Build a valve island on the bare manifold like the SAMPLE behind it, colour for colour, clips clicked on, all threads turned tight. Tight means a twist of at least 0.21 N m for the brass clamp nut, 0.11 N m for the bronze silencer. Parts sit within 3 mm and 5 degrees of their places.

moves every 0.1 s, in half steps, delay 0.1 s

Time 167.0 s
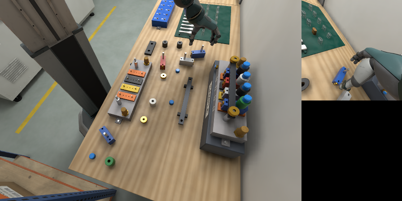C559 R555613393500600501600500505079t515500624i522594626m504594625e493479385

R498536500
R500536500
R500536500
R500534498
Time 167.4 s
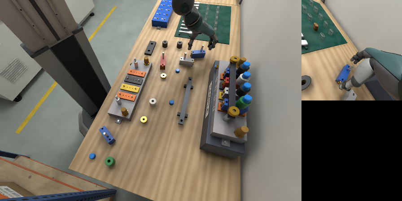C559 R555621393500600501600500505079t515500624i522594626m504594625e494486385

R498532499
R498528500
R498518500
hold
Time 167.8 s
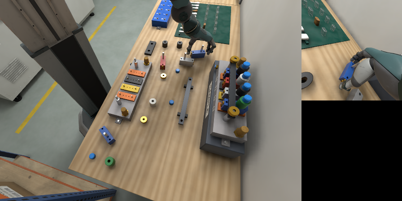C559 R555627393500600501600500505079t515500624i522594626m504594625e494492385

hold
hold
Rt500504500i499497500m500495500
hold
Rt500504500i500497500m500495500
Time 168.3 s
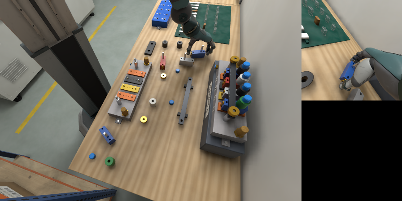C559 R555627393500600501600500505074t515502624i521592626m504590625e494492385

Rt500504500i500497500m500495500
Rt500504500i500497500m500495500
Rt500504500i500497500m500495500
Rt500504500i500497500m501500500
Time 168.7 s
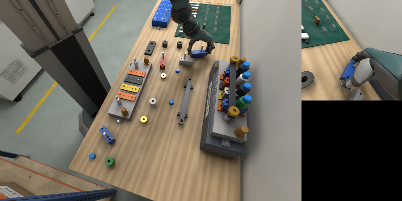C559 R555627393500600501600500505066t515506624i521588626m504585625e494492385

Rt500499500i500497500m500501500
Ri500497500
Ri500496500
Rt500503500i500500499m500499500
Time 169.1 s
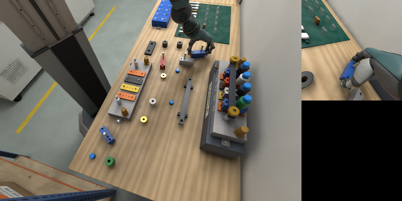C559 R555627393500600501600500505065t515506624i521586625m504586625e494492385

Rt500509500i500497500m500497500
Rt500514500i500494500m500496500
Rt500513499i500492500m500496499
Rt501513499i500491500m500494499
Rt501513499
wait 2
R498480499
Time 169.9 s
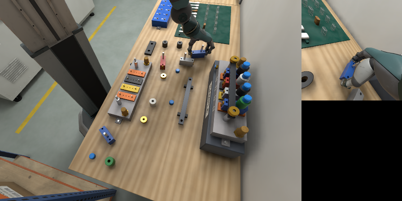C559 R555627393500600501600500505062t515508624i521585626m504585625e494492385

R491458496500502500500
R472434486
R453422479500504500500
R439420472500504500500
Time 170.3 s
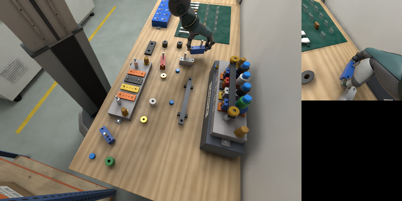C559 R549615391500600501600500504062t515508624i521585626m504585625e493478384

R428428469500506500500
R414452462500506500500
R402476457498508500500
R398488454499510502500
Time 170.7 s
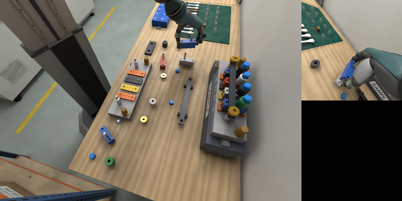C559 R529604382501600501600499498062t515508624i521585626m504585625e490465379

R398490454500510502500
R398492454500512500500
R398492454498512500500
R398492454499514502500
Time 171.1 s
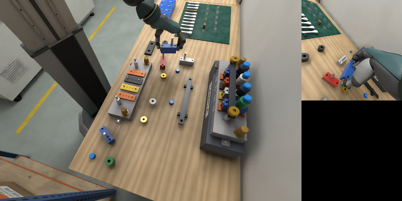C559 R508602373501600500599499490062t515508624i521585626m504585625e488462372

R398492454499516502500
R397494452500518500500
R401502453498520500500
R418530461498518500500
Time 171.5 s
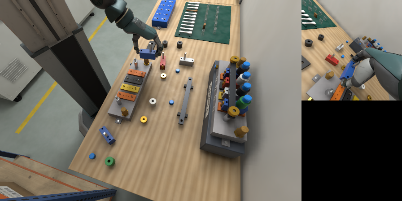C559 R487602364501600500597499476062t515508624i521585626m504585625e488465361

R441554471498514500500
R467558484
R485544491500504502500
R495524497
